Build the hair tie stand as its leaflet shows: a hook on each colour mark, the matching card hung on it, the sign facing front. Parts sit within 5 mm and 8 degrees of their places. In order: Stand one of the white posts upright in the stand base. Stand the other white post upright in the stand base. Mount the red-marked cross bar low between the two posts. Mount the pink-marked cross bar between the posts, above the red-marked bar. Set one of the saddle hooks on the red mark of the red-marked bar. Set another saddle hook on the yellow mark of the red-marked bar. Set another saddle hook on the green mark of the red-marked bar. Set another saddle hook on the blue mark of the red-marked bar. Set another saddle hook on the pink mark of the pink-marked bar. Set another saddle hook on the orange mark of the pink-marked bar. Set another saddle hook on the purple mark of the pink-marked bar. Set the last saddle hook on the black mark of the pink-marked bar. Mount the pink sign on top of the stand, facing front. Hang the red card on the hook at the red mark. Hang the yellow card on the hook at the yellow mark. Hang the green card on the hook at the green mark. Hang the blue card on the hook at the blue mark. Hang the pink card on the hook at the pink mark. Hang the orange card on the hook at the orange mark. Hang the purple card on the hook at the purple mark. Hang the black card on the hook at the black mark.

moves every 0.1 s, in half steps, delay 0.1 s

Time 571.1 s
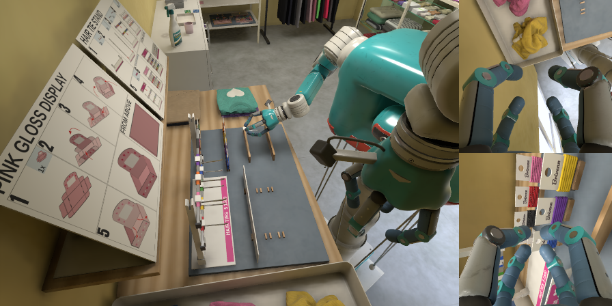C546 R512676453413549494542568440019t500484623i516500623m500516623r484500623e597638513 L543578294500600500444500583042t500528623i528500623m500472623r472500623e610550282

R522540600492504479500
R524542595492504479500
R523550583492504481500
R522556567493504485500
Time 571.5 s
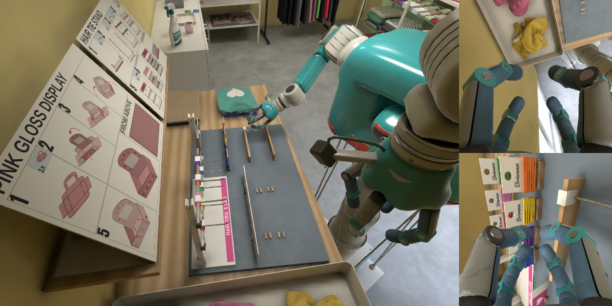C546 R517686473421561492551557435019t500484623i516500623m500516623r484500623e602619522 L543578294500600500444500583042t500528623i528500623m500472623r472500623e610550282

R514552540496502491500
R507542515
R503524504
hold
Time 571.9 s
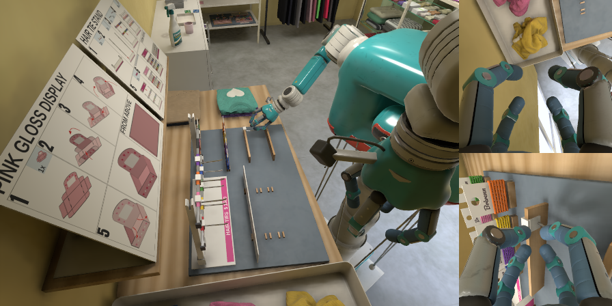C546 R519697481425565492553552433019t500484623i516500623m500516623r484500623e605618522 L543578294500600500444500583042t500528623i528500623m500472623r472500623e610550282

hold
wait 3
R500498500
R498498500
hold
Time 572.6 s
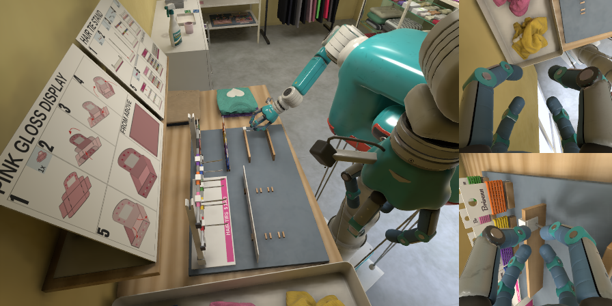C546 R519697481425565492553552433019t500484623i516500623m500516623r484500623e605619521 L543578294500600500444500583042t500528623i528500623m500472623r472500623e610550282

R500498500
hold
R500500500t500501500m500499500
R494514499
R487528498500500498500
R483530497
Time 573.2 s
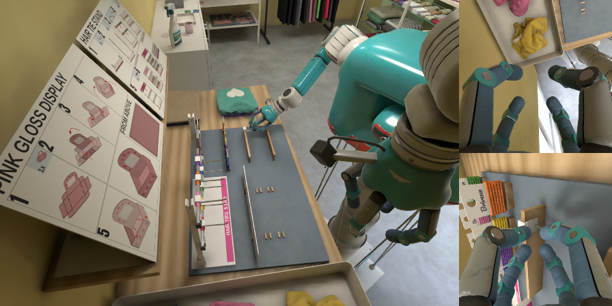C546 R518699481425565492553552433018t500484623i516500623m500515623r484500623e604621521 L543578294500600500444500583042t500528623i528500623m500472623r472500623e610550282

R483526497
R490514500m500501500
hold
R500498500
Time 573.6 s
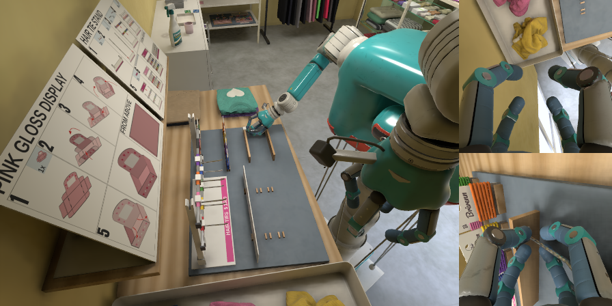C546 R515704480425566492553552433017t500485623i516500623m500515623r484500623e601625520 L543578294500600500444500583042t500528623i528500623m500472623r472500623e610550282

hold
Rt500504500i496500500m500496500r503500500
Rt500505500m500495500r504500500
Rt500505500i495500500m500495500r504500500
Rt500505500i495500500m500495500r505500500
